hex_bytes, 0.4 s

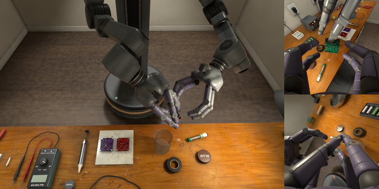R 124 507 340, 71 69 -18, -65 52 -56, 0, tips 22 26 173, 22 38 189, -22 9 184, -22 -8 183. L 159 533 381, -63 54 -56, -57 16 80, 76, tips 22 48 176, 22 -47 176, -22 -47 176, -22 47 176. Camera 1473, 1 77 64, 100 -1 0

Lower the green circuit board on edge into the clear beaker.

8798F780E5DE759693FFF8008008008008008008008008008008008007F67FE50A7F47956F8804800800800800800800800800800800800800
